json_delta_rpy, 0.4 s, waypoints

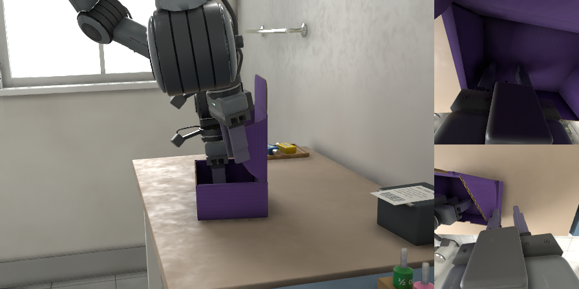R 290 -129 949, 23 -1 -97, -38 -92 -8, 30. L 390 40 816, 5 -5 -100, -65 -76 0, 45. Base. Camera -390 -854 1182, 64 74 -21, 75 -66 -3

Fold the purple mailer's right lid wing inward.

{"right": {"position": {"x": -7.4, "y": 34.9, "z": -2.0}, "rotation": {"roll": 4.3, "pitch": 1.0, "yaw": -17.2}, "grip": 0.32}, "left": {"position": {"x": -2.2, "y": 1.8, "z": -10.0}, "rotation": {"roll": -0.4, "pitch": -0.1, "yaw": -0.5}, "grip": 0.49}, "base": {"forward": 0.0, "left": -0.1, "turn_left": 0.0}}
